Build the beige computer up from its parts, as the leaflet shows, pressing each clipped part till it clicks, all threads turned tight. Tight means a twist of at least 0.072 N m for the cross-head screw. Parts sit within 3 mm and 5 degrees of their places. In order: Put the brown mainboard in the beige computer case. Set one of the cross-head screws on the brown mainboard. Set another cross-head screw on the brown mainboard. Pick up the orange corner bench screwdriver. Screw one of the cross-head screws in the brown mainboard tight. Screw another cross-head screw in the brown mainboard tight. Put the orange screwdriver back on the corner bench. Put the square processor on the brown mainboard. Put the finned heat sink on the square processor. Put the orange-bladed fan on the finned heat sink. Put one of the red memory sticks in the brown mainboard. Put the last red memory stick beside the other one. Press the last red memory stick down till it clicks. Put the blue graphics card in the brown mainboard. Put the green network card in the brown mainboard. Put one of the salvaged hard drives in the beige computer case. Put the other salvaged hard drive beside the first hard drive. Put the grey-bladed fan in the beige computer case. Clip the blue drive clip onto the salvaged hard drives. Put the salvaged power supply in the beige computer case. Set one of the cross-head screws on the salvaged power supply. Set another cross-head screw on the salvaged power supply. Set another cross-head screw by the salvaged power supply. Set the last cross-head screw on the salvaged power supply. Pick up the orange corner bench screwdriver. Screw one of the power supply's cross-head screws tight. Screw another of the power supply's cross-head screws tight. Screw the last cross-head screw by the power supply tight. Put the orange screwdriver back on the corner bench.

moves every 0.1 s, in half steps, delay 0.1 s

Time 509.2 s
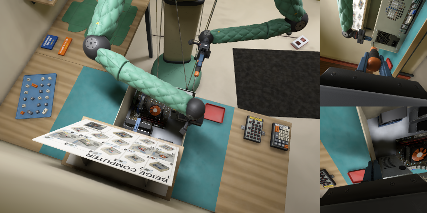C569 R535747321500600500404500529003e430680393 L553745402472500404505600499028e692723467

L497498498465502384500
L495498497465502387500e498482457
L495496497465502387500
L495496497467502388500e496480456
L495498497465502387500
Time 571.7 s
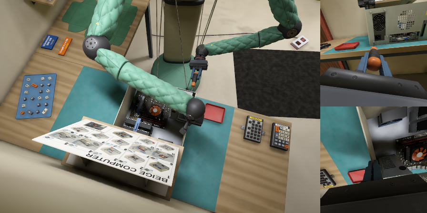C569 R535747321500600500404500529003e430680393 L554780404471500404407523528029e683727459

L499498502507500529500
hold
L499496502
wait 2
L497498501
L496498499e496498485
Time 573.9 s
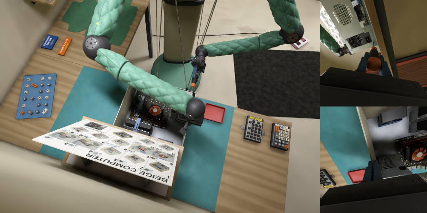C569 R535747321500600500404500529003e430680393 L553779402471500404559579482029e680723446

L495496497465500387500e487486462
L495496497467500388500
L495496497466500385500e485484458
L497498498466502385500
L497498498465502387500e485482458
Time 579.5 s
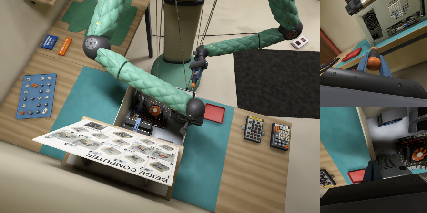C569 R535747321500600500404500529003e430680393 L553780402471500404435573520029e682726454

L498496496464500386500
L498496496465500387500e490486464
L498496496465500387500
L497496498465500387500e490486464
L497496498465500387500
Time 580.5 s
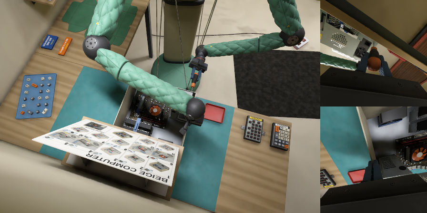C569 R535747321500600500404500529003e430680393 L553779402472500404594520472029e678721440

L495498497464500386500
L495498497465500384500e480484455
L495496497465500387500
L498498496465500387500e480480455
L498498496465500387500
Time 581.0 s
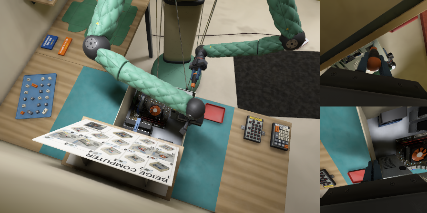C569 R535747321500600500404500529003e430680393 L553779402472500404563424481029e674717431

L498498496465500387500e477478455
L498498496476500421500
L498496496487500462500
hold
L498496496
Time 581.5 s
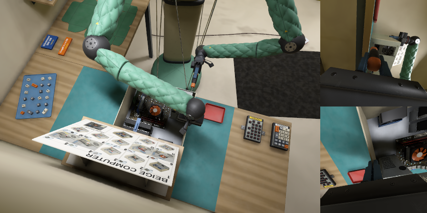C569 R535747321500600500404500529003e430680393 L553780402471500404492400503029e670714424

hold
L499496502500500507500
L500496507505500518500
L500496510514500551500e510506514
L500496510525500587500e515510525
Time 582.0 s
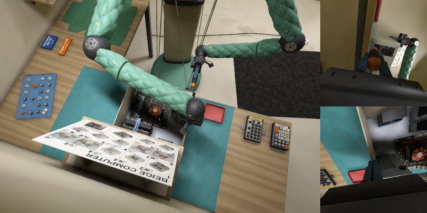C569 R535747321500600500404500529003e430680393 L553779403471500404502400499029e671714425

L500496507530500605500e519512532
L499496504531500611500
L501498503531500608500e517510528
L501498503531502608500
L499496502531502611500e513508523
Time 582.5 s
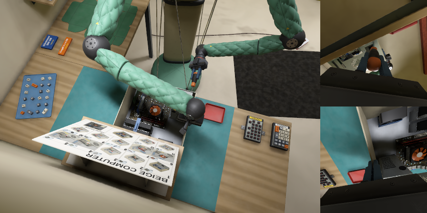C569 R535747321500600500404500529003e430680393 L553779403471500404581447476029e676718433

L499496502532500609500
L499496502532500609500e510508524
L501498503531500608500
L499498502532500609500e509508523
L499500504534500610500
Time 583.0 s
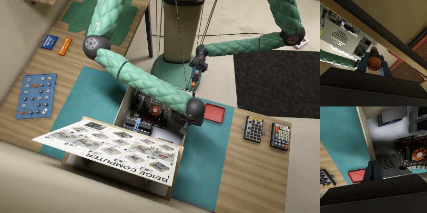C569 R535747321500600500404500529003e430680393 L554779403471500404585547475029e679721441

L499496502531500608500e507506519
L499498502531500608500
L499498502531500608500e505506518
L499500504532502609500
L499498502533502612500e505508518
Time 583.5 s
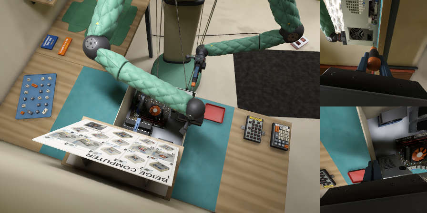C569 R535747321500600500404500529003e430680393 L554779403471500404505600498029e681723449

L498498503532500609500
L496496502532500609500e502508516
L498498503532500609500
L499498502531500608500e500506514
L498498503531500608500
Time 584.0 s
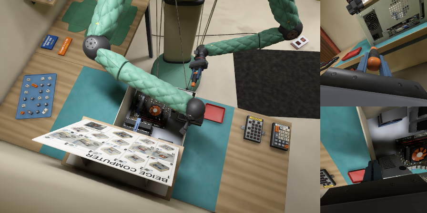C569 R535747321500600500404500529003e430680393 L554780403471500404420555524029e683726455

L496498502531502608500e501506513
L498498503523502576500
L499498502511500537500
hold
hold
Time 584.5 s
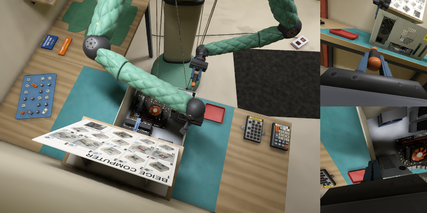C569 R535747321500600500404500529003e430680393 L554780403471500404405490529029e683727459

L497496501
L496496499
L496496495
L496496492497500493500
L497496493487500455500e496494478
L498496496473500414500
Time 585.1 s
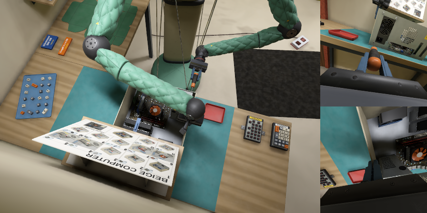C569 R535747321500600500404500529003e430680393 L553780402471500404404496529029e683728459

L498496496466500393500e494488469
L498498496464500389500
L499496497465500387500e494488467
L499496497464500386500
L498496496465500387500e492488466
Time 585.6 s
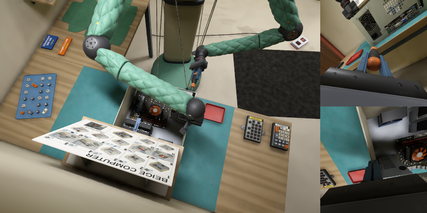C569 R535747321500600500404500529003e431680393 L553780402471500404446582517029e682725453

L498496496464500389500
L498496496464500386500e491488463
L497496498465500387500
L497494498465500384500e488486461
L497494498465500387500
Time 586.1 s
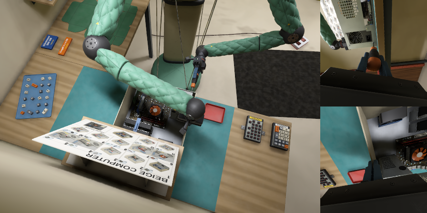C569 R535747321500600500404500529003e430681393 L553779402471500404542590488029e681723446

L497496498464500386500e485486461
L497496498464500389500
L495496497466500390500e485486461
L497496498464500389500
L495496497464500389500e482484459
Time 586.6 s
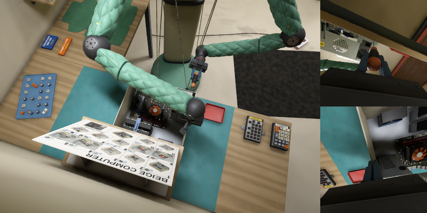C569 R535747321500600500404500529003e430680393 L553779402471500404596505472029e678720438

L497498498465500387500
L495498497464500386500e479482457
L497498498464500386500e478480454
L497496498465500387500
L498498496465502387500e477480455
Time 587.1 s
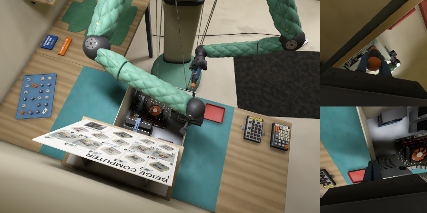C569 R535747321500600500404500529003e430680393 L553779402472500404551415485029e673717429

L498498496466500393500
L497498498476500428500
L498496496488500468500
L498496496
hold
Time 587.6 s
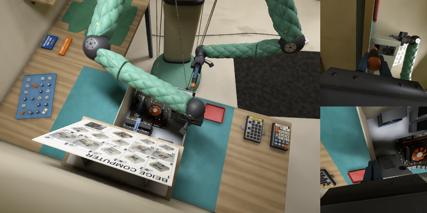C569 R535747321500600500404500529003e430680393 L553779402471500404492400502029e670714423

L497496498500500500500
L497496498502500511500e497496493
L499496502505500525500
L499496504
L500496510502500508500
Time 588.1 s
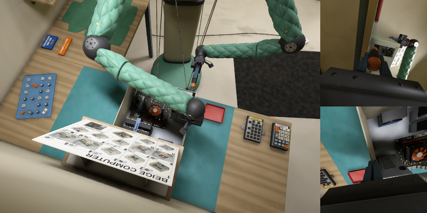C569 R535747321500600500404500529003e430680393 L553779402471500404502400499029e670714423

L500496510510500538500
L500496507523500583500e515510525
L501498506531500608500
L499496504531502608500e517510528
L501498503532500609500
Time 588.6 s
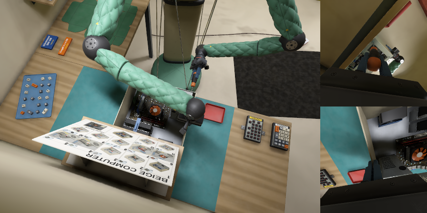C569 R535747321500600500404500529003e430680393 L553779403471500404558420483029e673716429

L500496500532500609500e514508526
L501496503532500609500
L499496502530500610500e512510525
L499498504531500611500
L499498502531500608500e509508523
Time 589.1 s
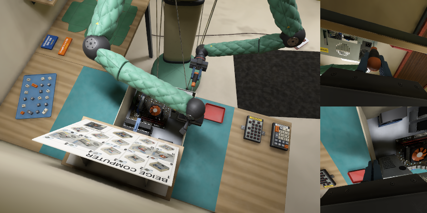C569 R535747321500600500404500529003e430680393 L554779403471500404595511472029e678720438

L501498503532500609500
L499498502532502609500e508506520
L498498503533502612500
L499498502533500612500e505508521
L501500503532500606500
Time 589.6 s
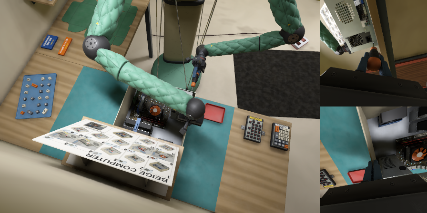C569 R535747321500600500404500529003e430680393 L554779403471500404539591488029e681722445

L499498502531500608500e505508518
L498498503532500609500
L498498503532500609500e503508517
L498498503531500608500
L496498502532502606500e502506516
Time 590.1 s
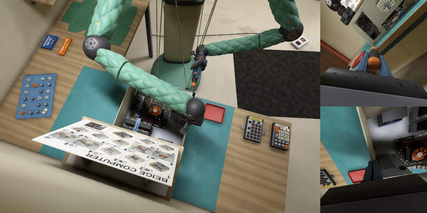C569 R535747321500600500404500529003e430680393 L554779403471500404444581517029e682725452

L498498503532502609500e502506516
L499498502531500608500
L498498503530500602500e499508516
L496496502521500569500
hold
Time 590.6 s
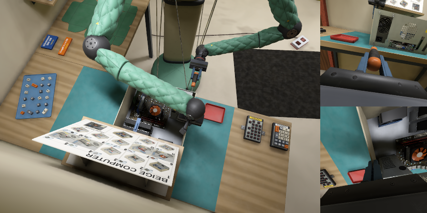C569 R535747321500600500404500529003e430680393 L554780403471500404404496529029e683727458

L498498503
hold
L499498502499500502500
hold
hold
L497496501
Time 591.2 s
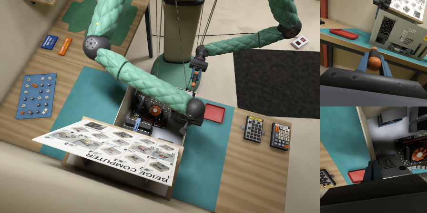C569 R535747321500600500404500529003e430680393 L554780403471500404405490529029e683727459

L497496498
L496498492
L496498492495500479500
L496496495481500439500e495492475
L498496496472500406500
L498498496468500394500e494488467
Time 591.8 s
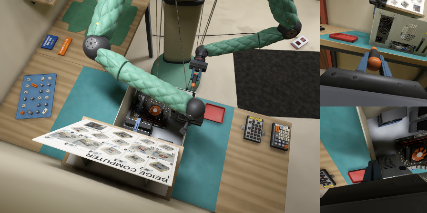C569 R535747321500600500404500529003e430680393 L553780402471500404405510529029e682727457

L499498497466500390500
L499496497466500390500e494488467
L499496497466500390500
L498496496466500390500e492488466
L498496496467500388500
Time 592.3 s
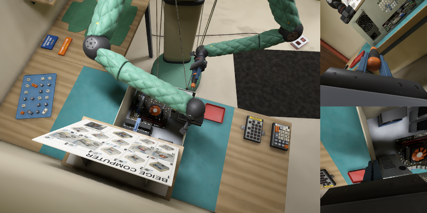C569 R535747321500600500404500529003e430680393 L553780402471500404457589513029e682725451

L498496496467500388500e490488464
L498496496465500387500e490486462
L497496498466500390500
L497496498466500390500e488486465
L497496498468500391500
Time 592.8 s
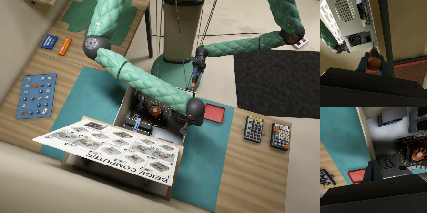C569 R535747321500600500404500529003e430680393 L553779402471500404551584485029e680722444

L497496498466500390500e485486461
L497496498465500387500
L497496498465500387500e484484460
L497496498465500384500
L497498498464500386500e480482455
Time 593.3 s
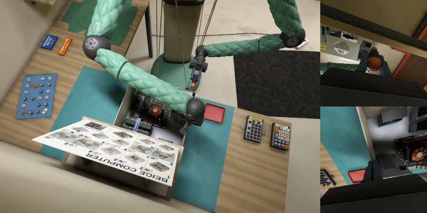C569 R535747321500600500404500529003e430680393 L553779402471500404596498471029e677719436

L497498498474500417500
L497496498486500459500
hold
hold
L497496498486500457500
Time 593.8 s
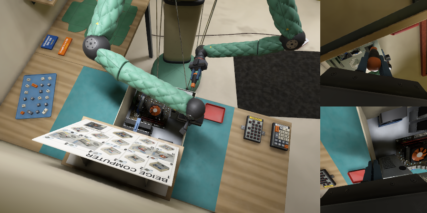C569 R535747321500600500404500529003e430680393 L553779402471500404578442477029e674717431

L497498498475500423500e485486468
L498498496481500436500
hold
L498496496
L498496496497500493500
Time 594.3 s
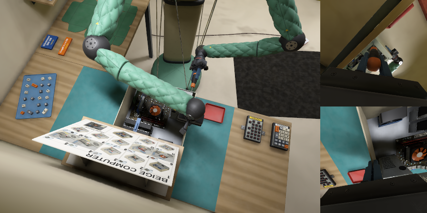C569 R535747321500600500404500529003e430680393 L553779402471500404553417484029e673716428

L498496496498500496500
L498496496503500517500
L497496498510500536500
L499496504507500529500
L501496513503500514500e502500501
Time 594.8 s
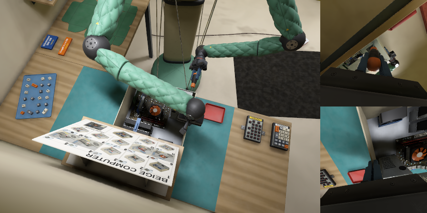C569 R535747321500600500404500529003e430680393 L553779402471500404565427480029e674716429

L503496521505500518500e502500504
L501496527508500534500e505506513
L496496524518500563500e507512522
L492494516525500585500e506514523
L486492510529500597500e506516523
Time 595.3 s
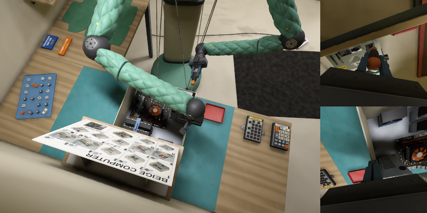C569 R535747321500600500404500529003e430680393 L553779407471500404586456474029e675718433

L484494509529502600500e503516524
L486494510528502601500e501516523
L486492510529500600500e501514523
L486492510530500602500e500514522
L486494510529500600500e500514522
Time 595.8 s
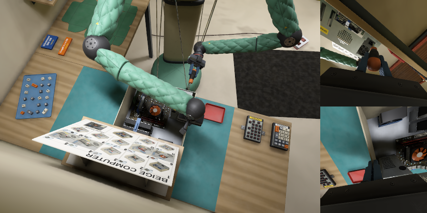C569 R535747321500600500404500529003e430680393 L550778409471500404584548474029e676723440

L484494509529502600500e500514522
L484494509531502601500e500514522
L487492508531500601500e498514521
L486494510529500600500e498514521
L486492510530500602500e497514519
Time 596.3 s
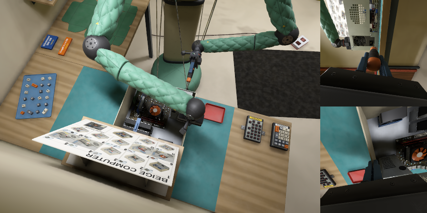C569 R535747321500600500404500529003e430680393 L546777410471500404511599497029e676727447

L486494510530502602500e497512519
L484492509531502601500e497512519
L486494510531500601500e497514519
L487492508529500600500e495514518
L486494510529500600500e495512518
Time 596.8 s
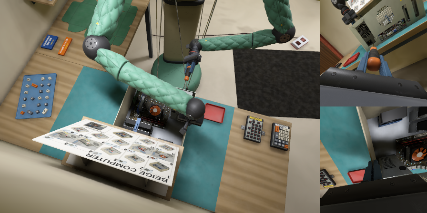C569 R535747321500600500404500529003e430680393 L543776412471500404428566522029e676731454

L484492509529502600500e495512518
L486494510529502600500e495512518
L487494508529500600500e493512517
L486492510531500601500e493512517
L484492509529500600500e492512516
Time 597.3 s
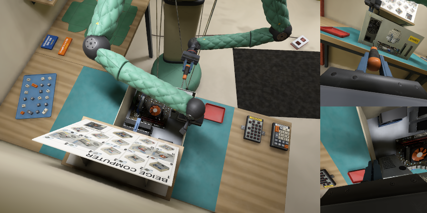C569 R535747321500600500404500529003e431680393 L540774414471500404407477528029e674735460

L485494504528502594500e491510513
L487496494518502566500e492506504
L488496485510500538500e492504494
L492496487505500518500e492502490
L494496494502500508500e495500489
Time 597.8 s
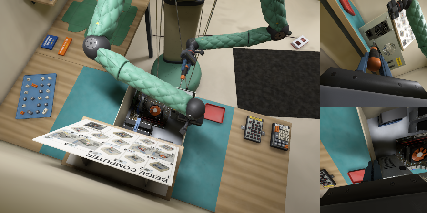C569 R535747321500600500404500529003e431680393 L537774413471500404438424519029e673737463

L497496498501500503500
hold
L499498502
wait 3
L497496493
L495496487
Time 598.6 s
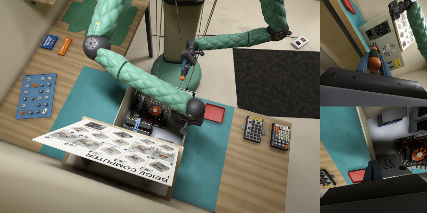C569 R535747321500600500404500529003e431680393 L536774412471500404440422519029e672737463

L495498487
L497498491
L496498492
L496498492497498493500
L496498495486498457500e493496478
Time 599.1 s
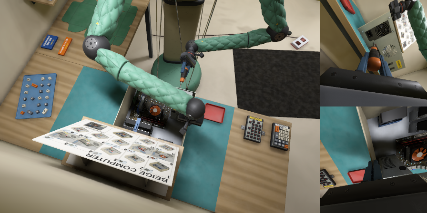C569 R535747321500600500404500529003e431680393 L536774408471500404440422519029e672737461

L497498493474500417500
L497498493469500397500e493490464
L497498493468500391500e493488461
L497496493467498388500e492486458
L497496493465500387500
